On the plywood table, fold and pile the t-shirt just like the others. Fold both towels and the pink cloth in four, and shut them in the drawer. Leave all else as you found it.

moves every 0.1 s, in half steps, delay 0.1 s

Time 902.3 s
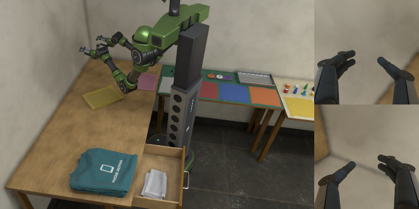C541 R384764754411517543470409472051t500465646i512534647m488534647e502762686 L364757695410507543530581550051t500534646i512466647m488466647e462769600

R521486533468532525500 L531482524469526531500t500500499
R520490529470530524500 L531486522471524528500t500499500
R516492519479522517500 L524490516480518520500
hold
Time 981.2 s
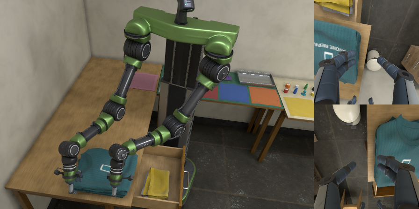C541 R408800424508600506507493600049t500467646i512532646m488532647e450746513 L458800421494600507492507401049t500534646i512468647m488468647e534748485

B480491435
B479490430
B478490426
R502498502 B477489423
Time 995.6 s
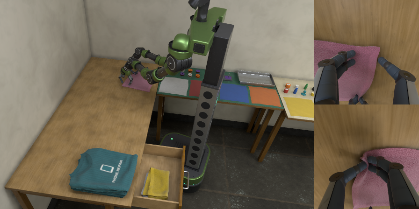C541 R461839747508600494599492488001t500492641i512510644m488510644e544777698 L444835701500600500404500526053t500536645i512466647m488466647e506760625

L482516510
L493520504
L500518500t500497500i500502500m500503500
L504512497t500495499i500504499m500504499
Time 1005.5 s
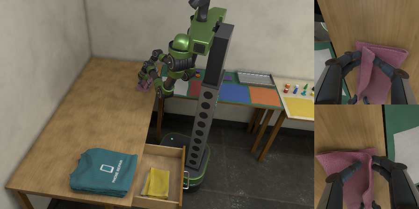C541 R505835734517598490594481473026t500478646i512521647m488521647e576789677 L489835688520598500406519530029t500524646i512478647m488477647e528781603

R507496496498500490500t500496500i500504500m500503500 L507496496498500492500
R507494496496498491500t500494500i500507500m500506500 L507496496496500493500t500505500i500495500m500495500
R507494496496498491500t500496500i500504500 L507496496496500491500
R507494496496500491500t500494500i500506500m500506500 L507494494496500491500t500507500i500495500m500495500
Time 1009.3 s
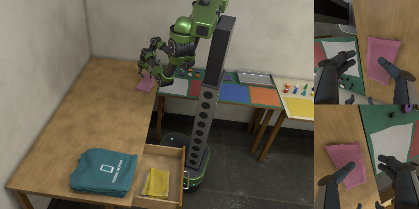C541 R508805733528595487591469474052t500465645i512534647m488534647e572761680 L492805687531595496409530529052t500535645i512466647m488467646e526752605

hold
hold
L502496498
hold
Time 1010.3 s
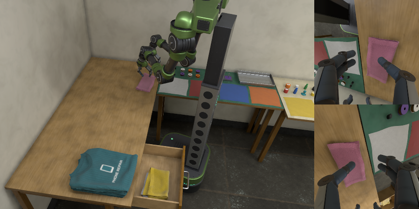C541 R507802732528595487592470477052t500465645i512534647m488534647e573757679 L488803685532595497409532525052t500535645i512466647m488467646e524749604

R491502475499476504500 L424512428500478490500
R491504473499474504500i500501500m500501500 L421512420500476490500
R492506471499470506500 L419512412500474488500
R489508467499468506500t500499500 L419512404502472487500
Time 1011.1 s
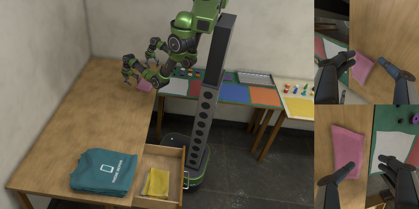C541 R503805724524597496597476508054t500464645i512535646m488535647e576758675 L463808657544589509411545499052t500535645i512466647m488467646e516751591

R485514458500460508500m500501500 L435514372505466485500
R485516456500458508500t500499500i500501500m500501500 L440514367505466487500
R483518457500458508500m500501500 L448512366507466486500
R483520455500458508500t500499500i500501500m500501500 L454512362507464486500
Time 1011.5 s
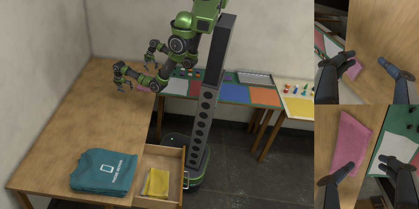C541 R501808717521598501593480530055t500463645i512536646m488536647e577758674 L452810637549585521416552485052t500535645i512466647m488467646e514752583

R483520455500458510500i500501500m500501500 L462512363509464486500
R484522452500456510500 L468510362512464487500
R485522454500456510500 L476508362512464487500
R482524453500456508500 L485508364512464489500
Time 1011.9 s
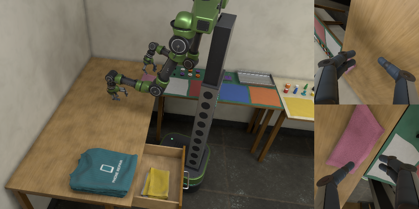C541 R498811710515599505584484551057t500462645i512536646m488536646e579758672 L445812615550579536425560472052t500535645i512466647m488467646e514753575

R483526455500458508500 L493508367512464489500
R482528453498458509500 L499506372513464491500
R483530455498460509500 L505506374514466491500
R483530455498460509500 L510504380515466493500
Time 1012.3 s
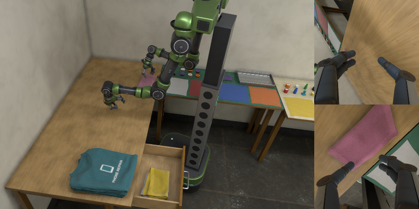C541 R494816703509599508570488570057t500462645i512536646m488536646e579758672 L443813594545573551436567462052t500535645i512466647m488467646e516754568

R483532457500462508500 L515504385515468495500
R483532457500462508500 L519502392513468495500
R484532460500464508500 L522502400514468497500
R486532460500466508500 L526502405514470497500
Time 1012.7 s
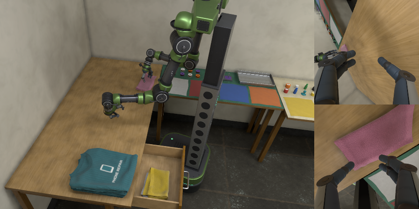C541 R491821696503600509554491584057t500462645i512536646m488536646e579758672 L445814576537566565446572457052t500535645i512466647m488467646e519755562

R487530464500468508500 L529500412512472498500
R487530466499470506500 L530500418512474498500
R488528470499472506500 L530500427510476500500
R488526472499474504500 L529500433510476500500
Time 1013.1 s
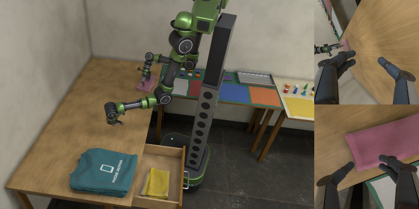C541 R489826690498600509540492591057t500462645i512536646m488536646e578758672 L449814563528561574453576455052t500535645i512466647m488467646e522756560

R491524473499478504500 L527498441510478500500
R494518479499482504500 L525498450508482500500
R497512484 L518498468506488501500
R498506492500494502500 L511498483
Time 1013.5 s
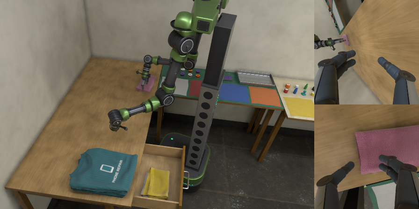C541 R486830685494599508527494596057t500462645i512536646m488536646e576758672 L453814552517556581459579454052t500535645i512466647m488467646e525756558

hold
L504498499
hold
R502498502
hold
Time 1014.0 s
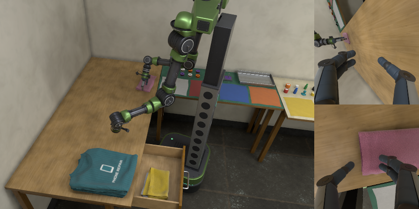C541 R486830685493599508525494597057t500462645i512536646m488536646e576758672 L454814551515556582460579454052t500535645i512466647m488467646e526756557

hold
R503498505 L502498502
L503498504
hold
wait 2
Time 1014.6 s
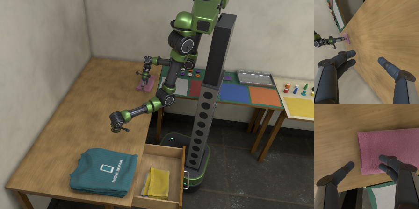C541 R486830685493599508525494597057t500462645i512536646m488536646e576758672 L454814552515556582460579454052t500535645i512466647m488467646e526756558

R502504502
R500508502
R500514502
R498516500498500500500
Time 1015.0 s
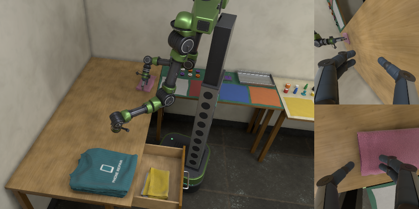C541 R486831686493599508525494597057t500462645i512536646m488536646e575758672 L454814552515556582460579454052t500535645i512466647m488467646e526756558

R498520500
R500522500
R500522502
R502522502
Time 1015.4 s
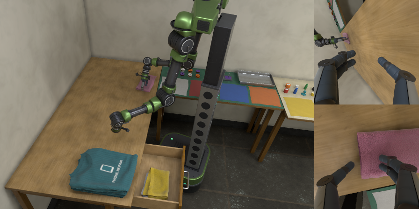C541 R486835686493599508525494597057t500462645i512536646m488536646e574758673 L454814552515556582460579454052t500535645i512466647m488467646e526756558

R502518502
R502514500t500501500i500499500m500499500
R502508502t500504500i500497500m500497500
R503504504t500503500
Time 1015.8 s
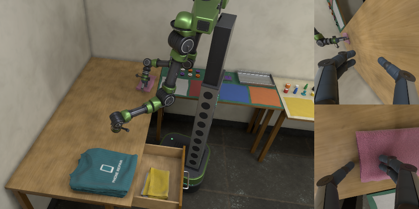C541 R486838686493599508525494597055t500464645i512536646m488536646e573758673 L454814552515556582460579454052t500535645i512466647m488467646e526756558

R503504505t500505500i500496500m500496500
R504502507t500512498i500490499m500490499
R504502507t500501500i500499500m500499500
R504502507t500507499i500493499m500493499
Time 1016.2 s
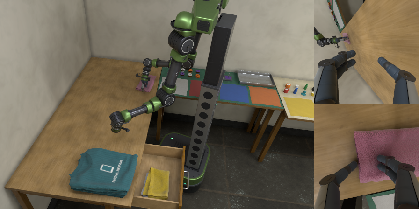C541 R486838687493599508525494597041t500472644i512530646m488531646e573758673 L454814552515556582460579454052t500535645i512466647m488467646e526756558

R503502505500500500500t500499501i500498501m500498501
R506502507t500504500i500497500m500497500
R506502507502500500500t500512497i500491498m500491499
R504502507t500521493i500484496m500484497
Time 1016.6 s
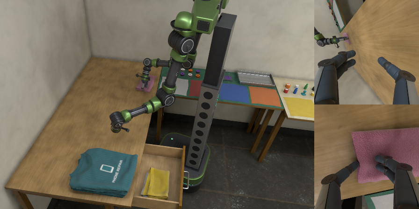C541 R486838688493599508525494597037t500474645i512527646m488528646e573758673 L454814552515556582460579454052t500535645i512466647m488467646e526756558

R504502507t500522492i500482495m500482496
R504502507t500516494i500485496m500484496
R504500507t500507499i500492499m500491498
R504500507502500502500t500502501i500496500m500495499
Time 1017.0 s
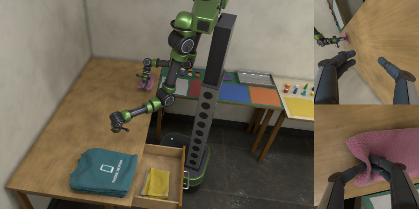C541 R486838689494599509525493596004t500492640i512512643m488515644e573758674 L454814552515556582460579454052t500535645i512466647m488467646e526756558

R504500507t500500502i500498501m500497501
R504502507
R504502507502500500500
R504502507t500504500i500498500m500497500
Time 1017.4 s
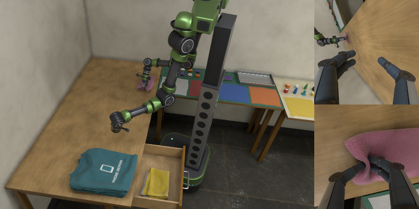C541 R486838690493599510525492596005t500490642i512511644m488513644e573758673 L454814551515556582460579454052t500535645i512466647m488467646e526756558

R504502507504500499500t500506498i500496499m500495499
R504502507
Rt500505498m500496499
Rt500503500i500499500m500498500
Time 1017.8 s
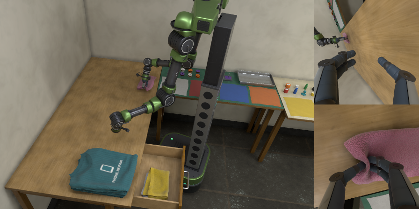C541 R487838691494599512525490596004t500491643i512511644m488512645e573758674 L454814551515556582460579454052t500535645i512466647m488467646e526756558

Rt500504499i500498500m500497500
Rt500510496i500493498m500492498
Rt500514493i500489496m500489496
Rt500518491i500486494m500486494
Rt500518491m500485494
Ri500487494
Rt500517491
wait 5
R505498503
R505492505
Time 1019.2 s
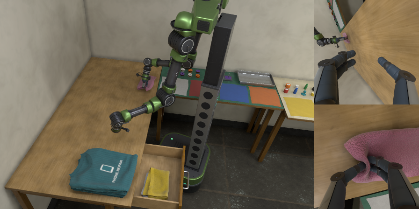C541 R487838691494599512525490596001t500492643i512509645m488511645e573758674 L454814552515556582460579454052t500535645i512466647m488467646e526756558

R506486507i500486494
R504480509
R504476511m500486494
R505476513
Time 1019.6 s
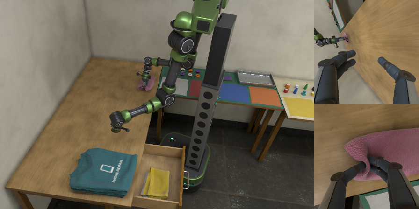C541 R487835692494599512525490596000t500492643i512509645m488510645e574758673 L454814552515556582460579454052t500535645i512466647m488467646e526756558

R505476515
R506474517
R506474519
R506474521
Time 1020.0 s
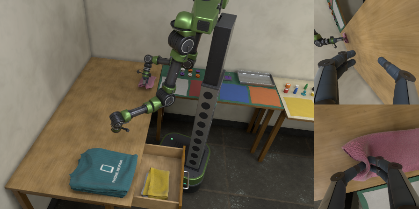C541 R488831695494599512525490596000t500492643i512509645m488510645e574758673 L454814552515556582460579454052t500535645i512466647m488467646e526756558

R507474525
R508474527
R506474529
R506476531
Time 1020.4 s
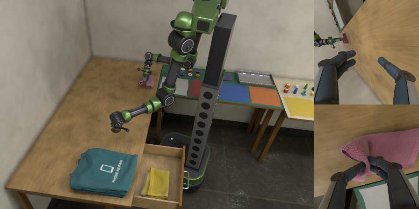C541 R489827699494599512525490596000t500492643i512509645m488510645e575758674 L454814552515556582460579454052t500535645i512466647m488467646e526756558

R507478533
R509480535
R510482537502500498500
R510484537
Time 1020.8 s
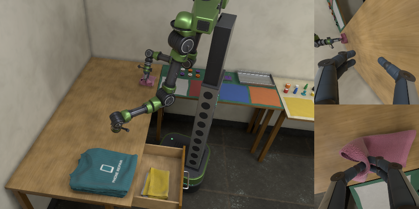C541 R490824704494599512525490596000t500492643i512509645m488510645e574758675 L454814552515556582460579454052t500535645i512466647m488467646e526756558

R508488527
R505494515500500500500
hold
hold
